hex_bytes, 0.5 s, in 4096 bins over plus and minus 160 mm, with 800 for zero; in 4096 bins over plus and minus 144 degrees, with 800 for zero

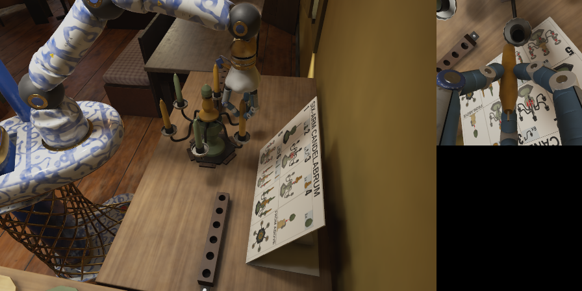R 41 519 620, 0 100 0, 98 0 18, 13, tips 0 -15 146, 12 7 146, -13 7 146. Base. Camera 1551, -4 72 69, 100 5 0

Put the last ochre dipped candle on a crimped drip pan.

8AD860849800800800FF680080080080080080080A80E7F9800800800
